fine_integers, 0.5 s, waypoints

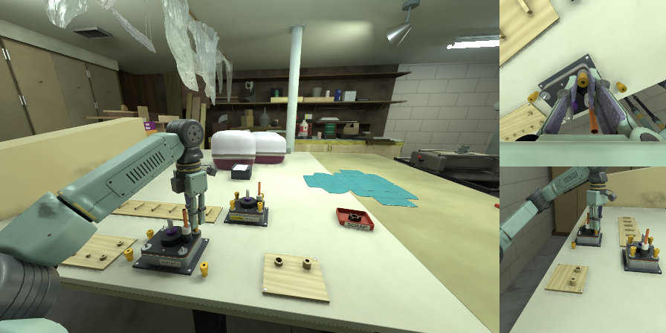R 697 -44 94, 0 0 -100, -88 -48 0, 18. Base. Camera 242 -35 376, 89 -36 -28, -37 -93 0
69672,-4417,9406,27010,-16015,41,1756,0,0,0

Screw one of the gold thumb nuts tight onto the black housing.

69725,-4256,9269,30062,-9086,38,3264,-4,-11,0
